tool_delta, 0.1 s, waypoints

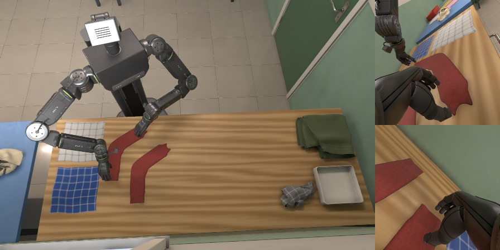R -448 1390 275, 0 100 -3, 4 -3 -100, 52, tips 12 7 105, 17 72 106, 3 72 105, -10 72 102, -23 73 92. L -282 1387 538, -3 100 -2, 78 3 63, 52, tips 13 -7 105, 17 -72 105, 3 -72 105, -11 -73 102, -23 -74 92. Base. Camera 2217, 0 92 38, 100 0 0

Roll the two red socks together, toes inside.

R499500510500501499500t500500500i500499500m500500500r500499500l499503499 L521471514500501512501t500500500i500501500m500501500r500500500l500501500 B500500500
